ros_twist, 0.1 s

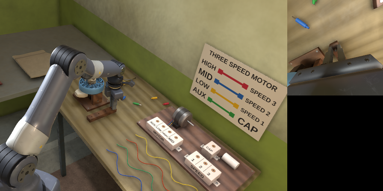R 592 -187 36, 1 -1 -100, -78 -63 0, 16. Base. Camera -387 -394 869, 80 5 -60, 17 -98 14

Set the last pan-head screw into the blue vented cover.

twist: {linear: {x: 0.000, y: 0.000, z: 0.000}, angular: {x: 0.00, y: 0.00, z: 0.00}}
gripper: {position: 0.000}
cmd_vel: {linear: {x: 0.000, y: 0.000}, angular: {z: 0.00}}
